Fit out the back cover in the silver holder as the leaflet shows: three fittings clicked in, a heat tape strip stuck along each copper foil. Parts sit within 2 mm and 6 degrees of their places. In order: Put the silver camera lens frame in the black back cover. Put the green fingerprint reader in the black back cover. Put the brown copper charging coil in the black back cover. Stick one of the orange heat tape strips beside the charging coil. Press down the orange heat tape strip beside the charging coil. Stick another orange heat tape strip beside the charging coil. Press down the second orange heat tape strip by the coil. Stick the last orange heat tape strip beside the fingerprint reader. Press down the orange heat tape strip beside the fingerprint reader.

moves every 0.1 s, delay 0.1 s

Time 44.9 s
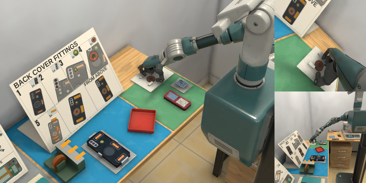C545 R510820599500600500416500554031t516515608i516579608m507544574r490540566l478539559e605737577

R500504498
hold
hold
R501502498t501505499i501495499
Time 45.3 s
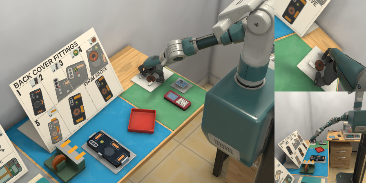C545 R510820599499600500416499554031t516515607i516579608m507544574r490540566l478539559e605737577

R501501498
hold
Rt501504500i501495500
hold
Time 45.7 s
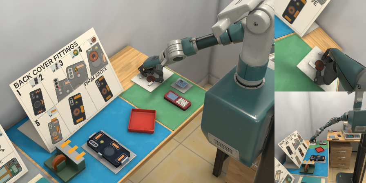C545 R510820599500600500416500554024t516520606i517574607m507544574r490540566l478539559e605737577

R500499498t500503500i500496501
Ri500496501
Ri500495500
Rt500499499i500498499
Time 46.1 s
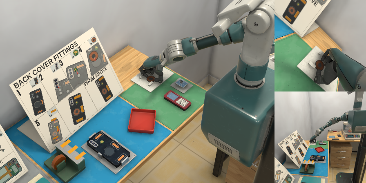C545 R509820599500600500416500554021t516521607i517570608m507544574r490540566l478539559e605737577

Rt500502499i501497498m500500497r500500497l501500497
hold
Rt501504499i501495499m500500497r500500497
Rt500504499m500500497r500500497l500500498
Rm500500497l500500498
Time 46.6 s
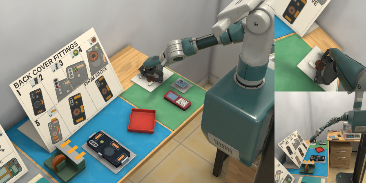C545 R510820599500600500416500554021t517522607i517571608m507544570r490540563l479539557e605737577

Rm500500497r500500497l500501498
R500497499
R500492498m500500497r500501498l500501498
R500485497
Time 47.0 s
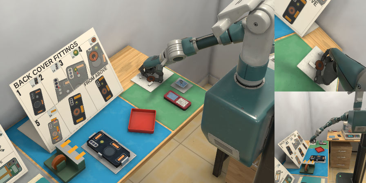C545 R510820599500600500416500554021t517522607i517570608m507544567r490540560l479540554e606737577

R499479495
R494478485m500501499r500501499l500501499
R488481470
R483487457e488501501
